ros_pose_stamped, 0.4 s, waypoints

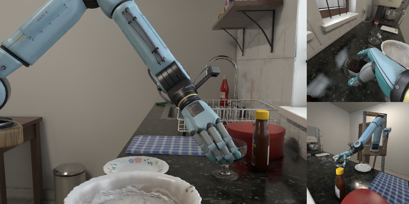R 637 -572 109, 38 -35 -85, -61 -79 5, 88, tips 15 -3 125, 22 104 125, 4 96 126, -12 91 121, -28 93 108. Camera 73 -988 316, 62 77 -13, 78 -63 0
pose: {position: {x: 0.6367, y: -0.5716, z: 0.1089}, orientation: {x: 0.913, y: -0.307, z: 0.247, w: 0.109}}
gripper: {position: 0.0884}
thumb: {thumb_x: 0.0148, thumb_y: -0.0034, thumb_z: 0.1248}
index: {index_x: 0.0217, index_y: 0.1037, index_z: 0.1247}
middle: {middle_x: 0.0037, middle_y: 0.0962, middle_z: 0.1255}
ring: {ring_x: -0.0123, ring_y: 0.0913, ring_z: 0.1214}
little: {little_x: -0.0276, little_y: 0.0925, little_z: 0.1078}

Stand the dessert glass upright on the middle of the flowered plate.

pose: {position: {x: 0.6011, y: -0.4835, z: 0.1177}, orientation: {x: 0.906, y: -0.327, z: 0.245, w: 0.114}}
gripper: {position: 0.0734}
thumb: {thumb_x: 0.0168, thumb_y: 0.0296, thumb_z: 0.1258}
index: {index_x: 0.0197, index_y: 0.0797, index_z: 0.1287}
middle: {middle_x: 0.0038, middle_y: 0.0757, middle_z: 0.1231}
ring: {ring_x: -0.0123, ring_y: 0.0910, ring_z: 0.1214}
little: {little_x: -0.0276, little_y: 0.0926, little_z: 0.1078}
